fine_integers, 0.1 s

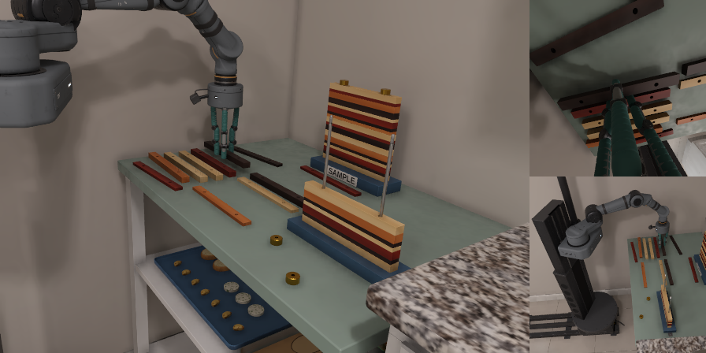R 528 395 35, 0 -1 -100, 77 -64 0, 32. Base. Camera 312 -924 442, 24 91 -34, 97 -23 5
52804,39473,3540,28391,13327,-11,3231,0,0,0

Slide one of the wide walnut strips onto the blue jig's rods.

53275,37733,7240,28364,13305,-115,2304,-23,-9,1
